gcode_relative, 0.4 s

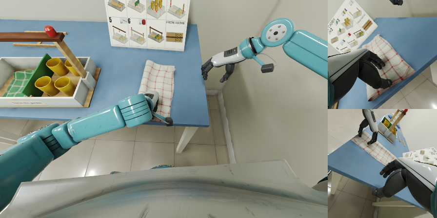R 491 -240 82, 0 0 -100, 35 94 0, 51, tips 15 14 125, 21 79 126, 4 79 125. L 398 16 15, 0 -1 -100, -98 19 0, 46, tips 14 -16 124, 21 -77 125, 4 -77 125. Base. Camera 145 -5 489, 47 -4 -88, -8 -100 0

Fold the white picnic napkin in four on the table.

T1 G91 G1 X0.0 Y0.0 Z0.0 A0.0 B0.0 C0.0 S50.0
T2 G91 G1 X1.3 Y-0.3 Z1.7 A0.0 B0.0 C0.0 S35.0
T2 M100 (thumb) 0.5 -9.8 -1.1
T2 M100 (index) -0.1 7.1 -1.2
T2 M100 (middle) 0.0 3.4 -0.1
